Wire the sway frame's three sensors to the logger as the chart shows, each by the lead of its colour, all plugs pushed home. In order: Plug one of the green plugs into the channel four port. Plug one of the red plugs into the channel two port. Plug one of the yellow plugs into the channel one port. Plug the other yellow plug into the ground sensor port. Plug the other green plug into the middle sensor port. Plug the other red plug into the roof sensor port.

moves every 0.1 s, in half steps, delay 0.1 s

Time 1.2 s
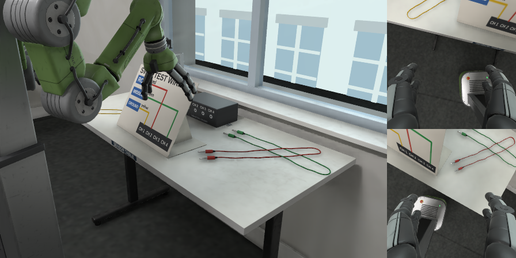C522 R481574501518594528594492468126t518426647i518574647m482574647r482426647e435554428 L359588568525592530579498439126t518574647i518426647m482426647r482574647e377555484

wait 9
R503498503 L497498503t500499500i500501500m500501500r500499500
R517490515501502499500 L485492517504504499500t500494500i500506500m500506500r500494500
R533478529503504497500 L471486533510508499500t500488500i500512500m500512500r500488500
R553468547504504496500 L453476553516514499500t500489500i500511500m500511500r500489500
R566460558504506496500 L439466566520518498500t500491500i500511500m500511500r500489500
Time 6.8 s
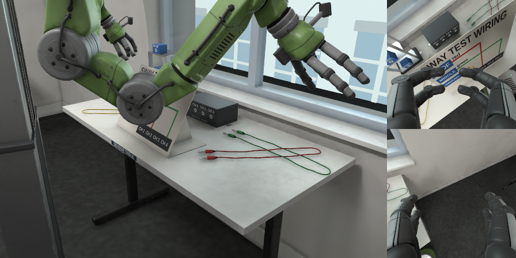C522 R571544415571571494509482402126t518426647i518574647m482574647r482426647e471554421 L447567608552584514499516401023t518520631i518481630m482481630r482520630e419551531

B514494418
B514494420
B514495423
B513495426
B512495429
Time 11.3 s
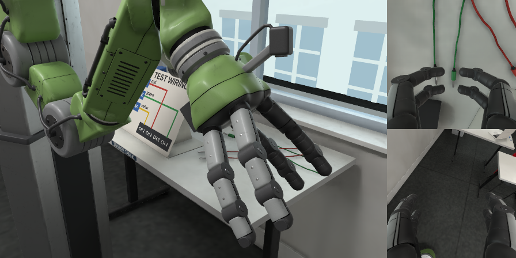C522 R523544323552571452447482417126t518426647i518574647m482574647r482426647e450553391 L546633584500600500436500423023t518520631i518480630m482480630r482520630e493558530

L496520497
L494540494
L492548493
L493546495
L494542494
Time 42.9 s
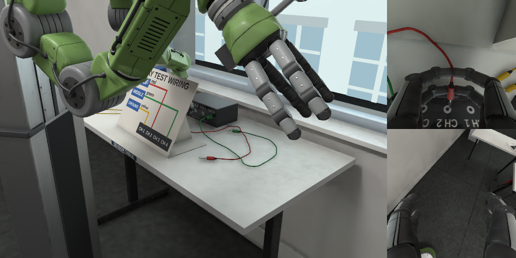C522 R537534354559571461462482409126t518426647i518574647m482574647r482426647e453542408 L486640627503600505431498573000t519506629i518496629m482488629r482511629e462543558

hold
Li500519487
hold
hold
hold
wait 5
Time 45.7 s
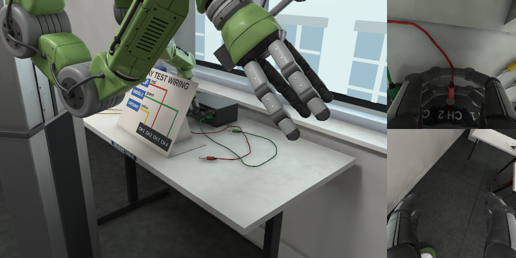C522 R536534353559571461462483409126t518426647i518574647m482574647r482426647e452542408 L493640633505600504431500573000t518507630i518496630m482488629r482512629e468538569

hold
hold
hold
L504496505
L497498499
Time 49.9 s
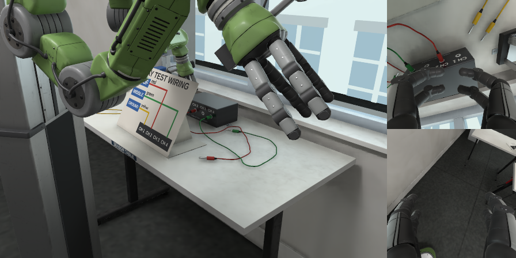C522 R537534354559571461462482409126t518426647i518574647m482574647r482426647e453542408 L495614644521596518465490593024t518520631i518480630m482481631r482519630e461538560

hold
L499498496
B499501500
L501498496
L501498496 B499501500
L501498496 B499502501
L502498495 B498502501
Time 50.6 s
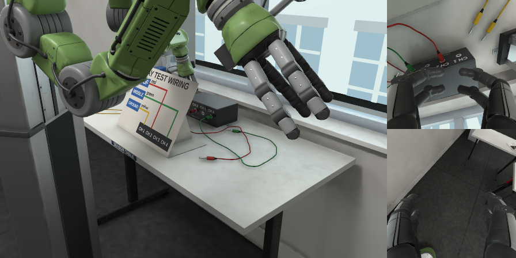C522 R536534354559571461462482409126t518426647i518574647m482574647r482426647e452542409 L495614643521596518465490593024t518520631i518480630m482481631r482519630e461539560

L502498495 B497502500
L504498492 B497503500
L503498490 B497503501
L503500490 B497503501
L505498490 B497504500
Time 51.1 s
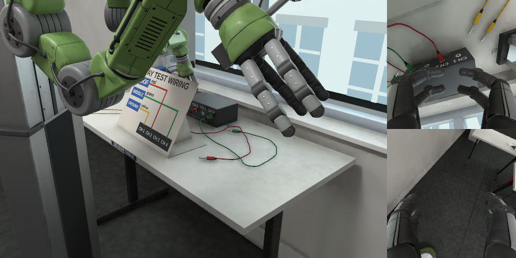C522 R536534357559571461462482409126t518426647i518574647m482574647r482426647e451542411 L495614644521596518464490593024t518520631i518480630m482481631r482519630e459539560

L507496489 B496505500
L509498488 B496504501
L507500489 B496504501
L506498487 B496505501
L507498485 B495506501
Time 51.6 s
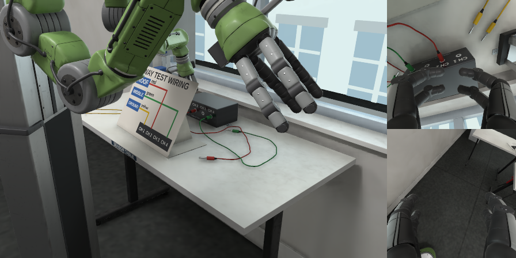C522 R534534359559571461462482409126t518426647i518574647m482574647r482426647e450542413 L495614644521596518464490593024t518520631i518480630m482481631r482519630e458540560

L509500484 B494506501
L510500486500502500500 B494506501
L508498487 B494506501
L509498484 B494506501
L512498481 B494507502
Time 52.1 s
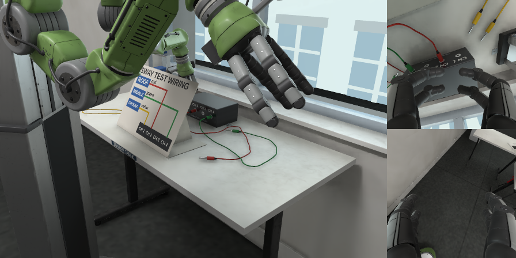C522 R532534364560571462463482409126t518426647i518574647m482574647r482426647e447542418 L495614644521596518465490593024t518520631i518480630m482481631r482519630e455541561

L513498481 B494507502
L513500481 B493507501
L513498481 B492508501
L512498479 B492508501
L513498481 B493508502
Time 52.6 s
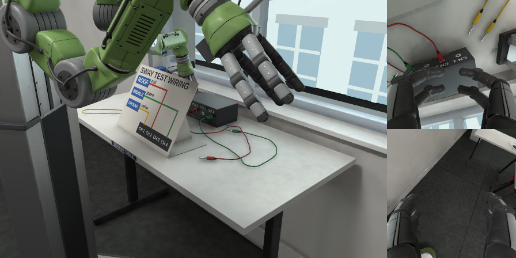C522 R530534369560571462463482409126t518426647i518574647m482574647r482426647e444542423 L495614644520596518464490593024t518520631i518480630m482481631r482519630e452541562

L514498478499502498500 B492509502
L518498477 B492509502
L516500478 B492509501
L515500476 B492509501
L515498476 B491509502
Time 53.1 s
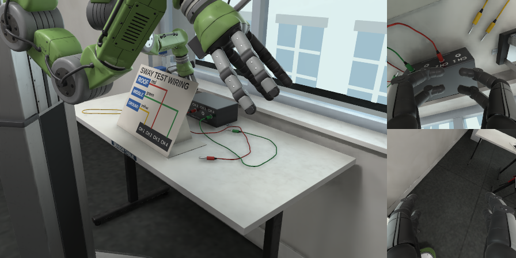C522 R527534375560571462464482409126t518426647i518574647m482574647r482426647e441542428 L495614644521596518464490593024t518520631i518480630m482481631r482519630e448542564

L515498476 B490510502
L517498475500502500500 B490510502
L517500475 B491510502
L519500475 B491510502
L519498475 B490511502
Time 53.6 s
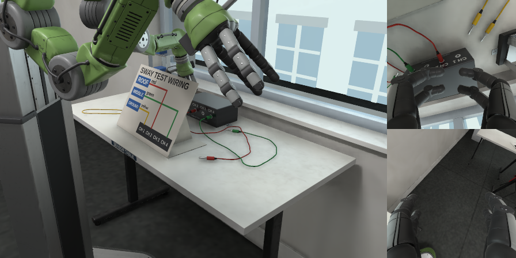C522 R523534382560571463464482408126t518426647i518574647m482574647r482426647e437542435 L495614644521596518464490593024t518520631i518480630m482481631r482519630e444543566

L519498473 B490511502
L519498473 B490511502
L519500473500502500500 B489511502
L519498473 B489511502
L520498471 B489511502
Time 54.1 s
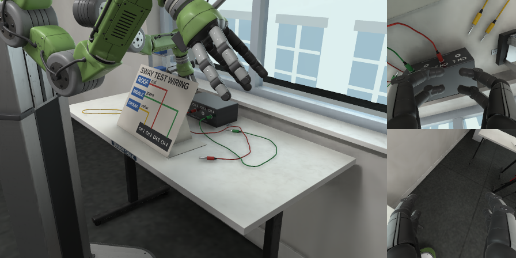C522 R520534390561571463465482408126t518426647i518574647m482574647r482426647e433542442 L495614644521596519464490593024t518520631i518480630m482481631r482519630e438543569

L520498471 B489512502
L523498472 B489512502
L523500472497502499500 B489512502
L521500473 B489512502
L520500471 B489512502
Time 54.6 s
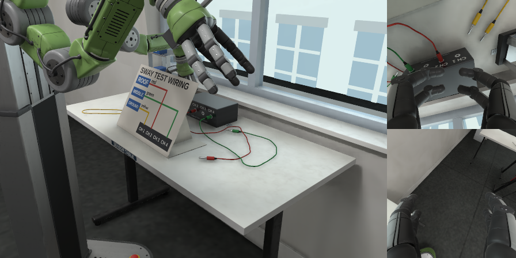C522 R515534398561571464466482408126t518426647i518574647m482574647r482426647e428542449 L495614644521596518464491593024t518520631i518480630m482481631r482519630e433543574

L522500468 B489512502
L522498468500502500500 B488512503
L522498470 B488513503
L522498470 B488513502
L523498470 B489513502
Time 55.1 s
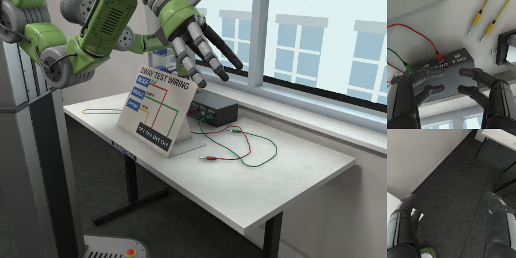C522 R511534406561571464467482407126t518426647i518574647m482574647r482426647e423542457 L494614644521596518464490593024t518520631i518480630m482481631r482519630e427543579

L523500470 B488512502
L522500469500502500500 B488513502
L522498467 B488513503
L522498469 B488513503
L523500471 B488512502
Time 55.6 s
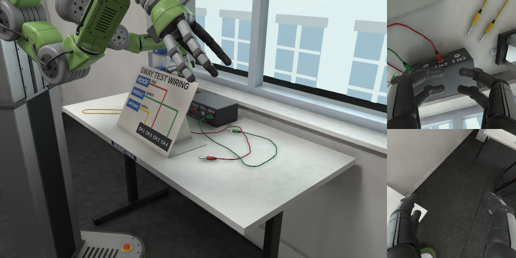C522 R506534415562571465467482407126t518426647i518574647m482574647r482426647e418542465 L494614644520596518464490593024t518520631i518480630m482481631r482519630e422543585

L525498470 B488513502
L524498468499502498500 B488513502
L522498469 B488513502
L522498469 B488513503
L524498468 B488513503
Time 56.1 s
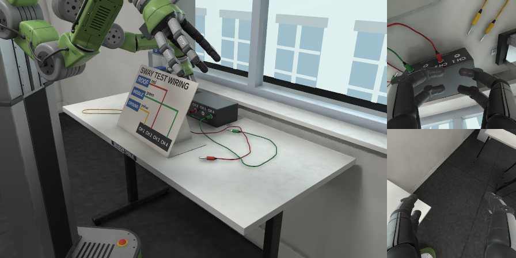C522 R502534424562571465468482407126t518426647i518574647m482574647r482426647e413542473 L494614644521596518464490593024t518520631i518480630m482481631r482519630e417543592

L523500469500502500500 B488513502
L523500469 B488513502
L523498469 B488513502
L523498469 B488513503
L523498469 B488513503
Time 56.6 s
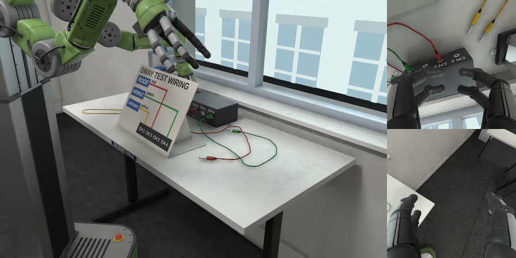C522 R497534433562571466469482407126t518426647i518574647m482574647r482426647e408542482 L494614645521596518464490593024t518520631i518480630m482481631r482519630e413543599

L521500472 B488512502
L522500472500502500500 B488512502
L523498469 B488512502
L523498469 B489513502
L521498470 B489513502
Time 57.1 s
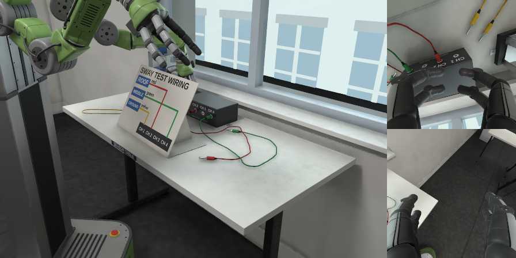C522 R492534441562571467470482406126t518426647i518574647m482574647r482426647e402542489 L494614645520596519464490593024t518520631i518480630m482481631r482519630e410542606

L522500472498502499500 B488512503
L522500472 B488512503
L519498470 B489512502
L520496472 B489512502
L522498472500502500500 B489511502
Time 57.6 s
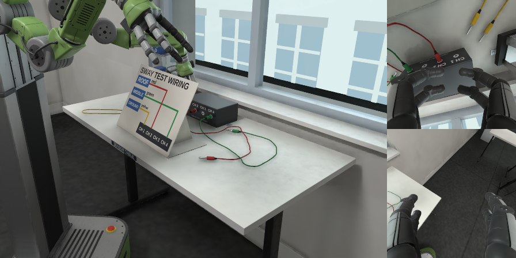C522 R487534450563571467471482406126t518426647i518574647m482574647r482426647e397542497 L494614645521596518463491593024t518520631i518480630m482481631r482519630e408541613

L520500472 B489511502
L520498472 B490511502
L520498472 B490512502
L521498474 B490511502
L519500475 B490511502
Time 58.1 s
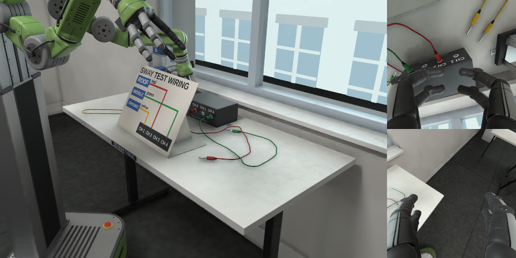C522 R483534457563571468471482406126t518426647i518574647m482574647r482426647e393542504 L494614645521596518463490593024t518520631i518480630m482481631r482519630e407541619

L517498475500502500500 B490511502
L519498475 B490511502
L519498475 B490510502
L517498476 B491509502
L517498476 B491509502
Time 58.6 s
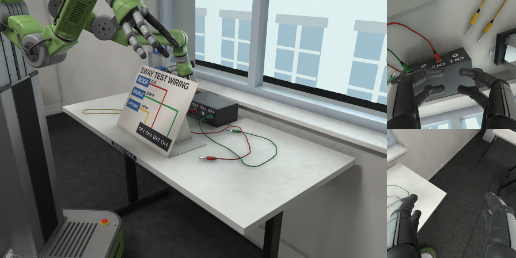C522 R479534464563571468472482406126t518426647i518574647m482574647r482426647e389542509 L494614646520596518464490593024t518520631i518480630m482481631r482519630e406540623

L517498476 B491510502
L516498478 B491510501
L514498480500502498500 B492509501
L514500480 B492509502
L516498480 B492509502
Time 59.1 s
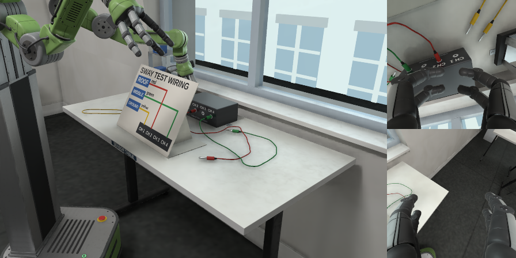C522 R475534470563571468473482405126t518426647i518574647m482574647r482426647e385542514 L494614645521596518464490593024t518520631i518480630m482481631r482519630e405539627

L516498480 B492508501
L514498480 B492508501
L512498481 B493508502
L511498483 B493507502
L511500483 B493507501
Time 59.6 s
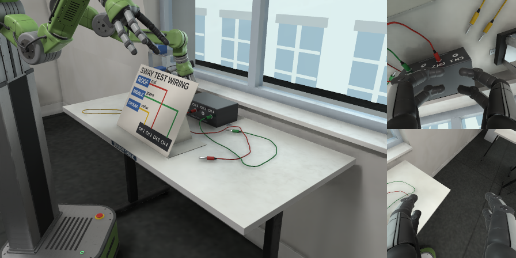C522 R471534476564571469473482405126t518426647i518574647m482574647r482426647e381542520 L494614646521596518463490592024t518520631i518480630m482481631r482519630e405537631

L513498483500502500500 B493507501
L511496485 B494507501
L509498486 B494506501
L509498486 B495506501
L509498486 B495506501
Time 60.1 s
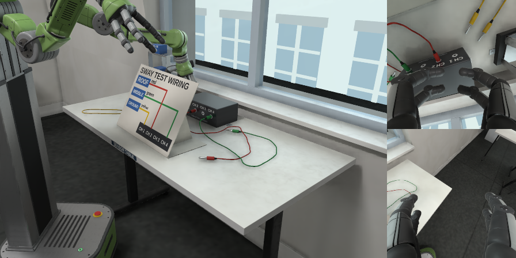C522 R468534481564571469474482405126t518426647i518574647m482574647r482426647e378542524 L494614646521596518464490593024t518520631i518480630m482481631r482519630e405536634

L510498488 B495505501
L508500488 B495505501
L508498488 B496505501
L506498489 B496505501
L506498491 B496504501
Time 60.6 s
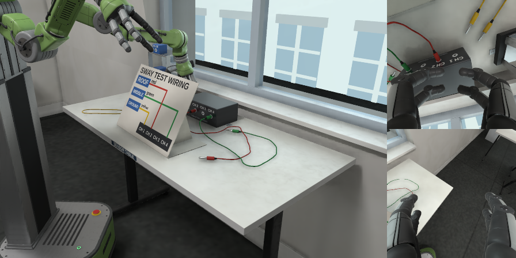C522 R466534484564571469474482405126t518426647i518574647m482574647r482426647e375542527 L494614646521596518463490592024t518520631i518480630m482481631r482519630e406535636

L507498492 B496504501
L505498493500502500500 B497503500
L502498491 B497503500
L503500493 B497503501
L503500495 B498503501
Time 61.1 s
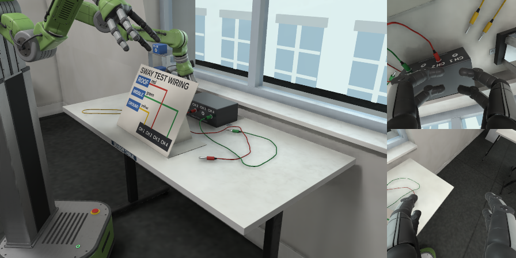C522 R465534486564571470474482405126t518426647i518574647m482574647r482426647e374542529 L494614646521596518464490593024t518520631i518480630m482481631r482519630e406534637

L501498496 B498502500
L503496495
B499501500
L499498496 B499501501
hold
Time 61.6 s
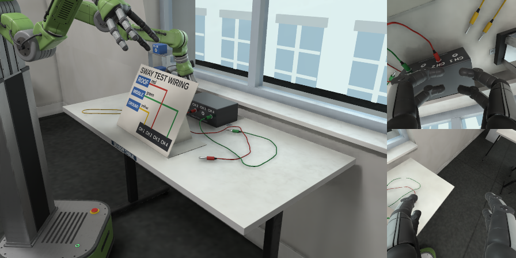C522 R464534487564571470474482405126t518426647i518574647m482574647r482426647e373542530 L494614646521596518464490593024t518520631i518480630m482481631r482519630e406533637

L500498500 B499501500
hold
hold
L496500501
hold
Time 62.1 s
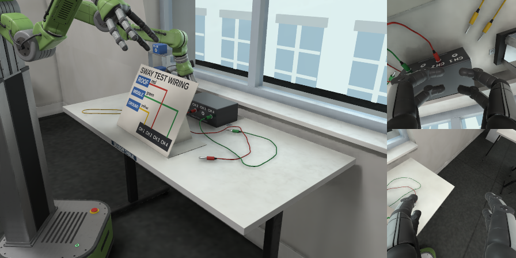C522 R464534488564571470474482405126t518426647i518574647m482574647r482426647e373542531 L494614646521596518464490593024t518520631i518480630m482481631r482519630e406533637

hold
hold
hold
L482508504500504500500
L465520507502510500500
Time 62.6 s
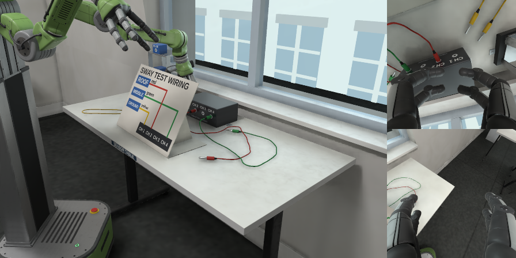C522 R464534488564571470474482405126t518426647i518574647m482574647r482426647e373542530 L494614646521596518464490593024t518520631i518480630m482481631r482519630e405534638

L446532513504516501500
L430538518504522501500
L425542522500526502500
L425542523495528505500
L427546523484528513500
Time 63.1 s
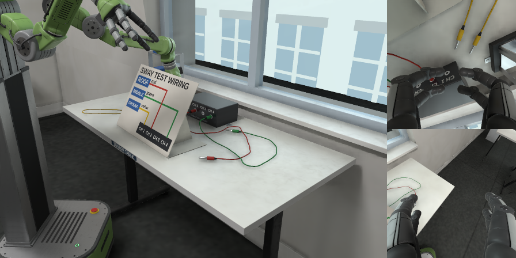C522 R464534488564571470474482405126t518426647i518574647m482574647r482426647e373542530 L477624650523596515483489598024t518520631i518480630m482481631r482519630e387543640

L433548520476524521500
L442544516472518524500
L455536511474514524500
L465528507479508519500
L475518505484504513500
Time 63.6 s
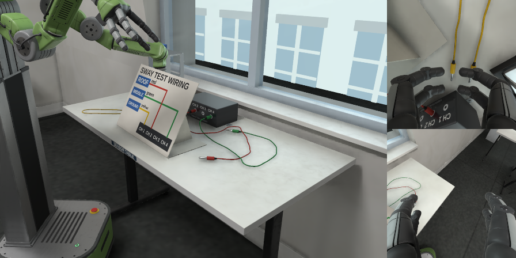C522 R464534488564571470475482405126t518426647i518574647m482574647r482426647e373542530 L462635654506600493501507600024t518520631i518480630m482481631r482519630e388543645

L484508503491502508500
hold
hold
L498500500
L498504500
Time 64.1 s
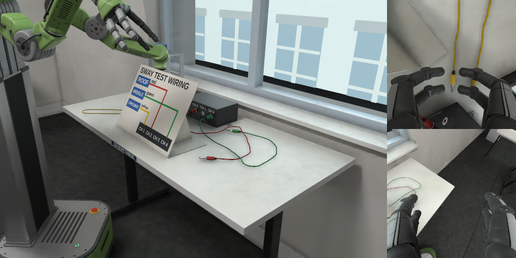C522 R464534488564571470474482405126t518426647i518574647m482574647r482426647e373542530 L459638655500599486502514599024t518520631i518480630m482481631r482519630e391543648

L498522498500502500500
L497540496
L498542498
L498536500
L498526500
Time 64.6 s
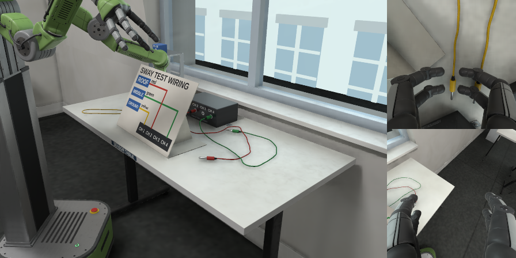C522 R464534488564571470475482405126t518426647i518574647m482574647r482426647e373542530 L459646654499599486503514599024t518520631i518480630m482481631r482519630e395544649

L498514500
L498506498
hold
hold
Lt500498500i500503500m500503500r500498500
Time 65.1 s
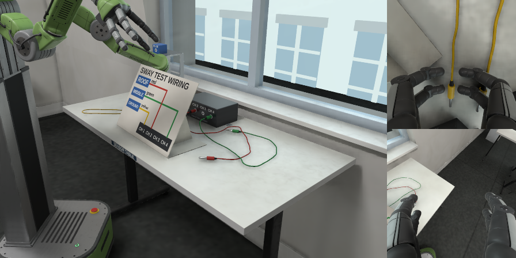C522 R464534488564571470474482405126t518426647i518574647m482574647r482426647e373542530 L459649654500599486503514599023t518519630i518480630m482481631r482519630e396545649

Lt500496500i500505500m500505500r500496500
Lm500505500
Lt500497501i500505500m500505500r500496501
Lt500497501i500505500m500505500r500496501
Li500505500m500505500r500496501
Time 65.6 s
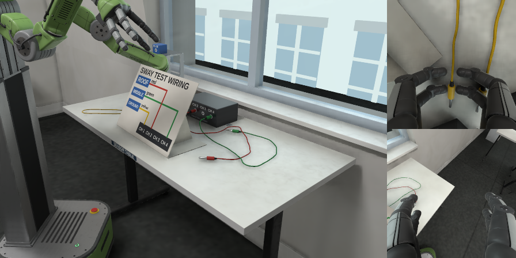C522 R464534488564571470474482405126t518426647i518574647m482574647r482426647e373542530 L459649654499599486503514599014t518515630i518485630m482486631r482515630e396545649

Lt500497500i500505500m500500499r500501500
Lt500496500i500505500m500500499r500501500
Lt500496500i500505500
Lt500496500i500505500
Lt500496500i500505500
